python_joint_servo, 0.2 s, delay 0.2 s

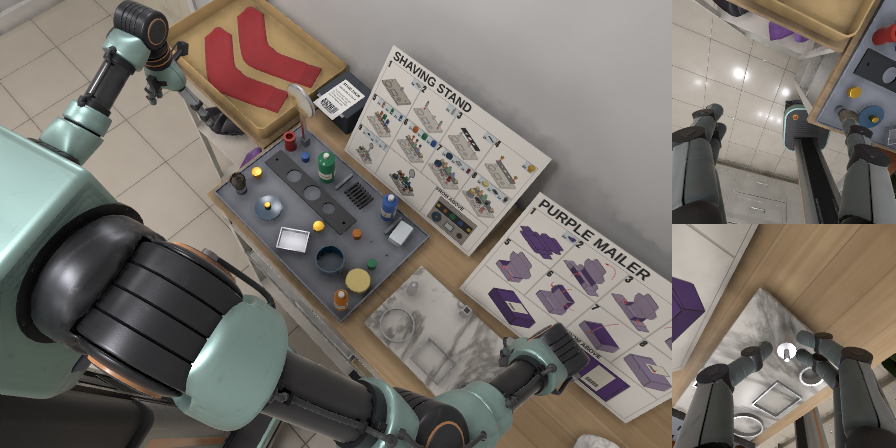R joints -1 48 51 56 -64 123, 322 -643 66, 0 0 -100, -90 -44 0, 25, tips 0 -21 145, 12 22 146, -12 20 146. L joints 14 -1 92 -1 -106 90, 491 231 189, 0 0 -100, 0 -100 0, 126, tips 0 75 145, 12 -74 147, -12 -74 147. Torso joints 918. Base. Camera 62 -400 1032, 36 20 -91, 47 -88 0
right.servo_j([-0.019, 0.842, 0.890, 0.977, -1.119, 2.142])
right.gripper.move(0.025)
right.move_thumb(0.000, -0.021, 0.145)
right.move_index(0.012, 0.022, 0.146)
right.move_middle(-0.012, 0.020, 0.146)
left.servo_j([0.249, -0.018, 1.605, -0.018, -1.855, 1.570])
left.gripper.move(0.126)
left.move_thumb(0.000, 0.075, 0.145)
left.move_index(0.012, -0.074, 0.147)
left.move_middle(-0.012, -0.074, 0.147)
torso.move(0.918)
base.move(0.000, 0.000, 0.000)

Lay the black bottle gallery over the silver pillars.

right.servo_j([-0.155, 0.963, 1.098, 1.082, -1.164, 2.255])
right.move_thumb(0.000, -0.021, 0.146)
right.move_index(0.012, 0.020, 0.146)
right.move_middle(-0.012, 0.021, 0.146)
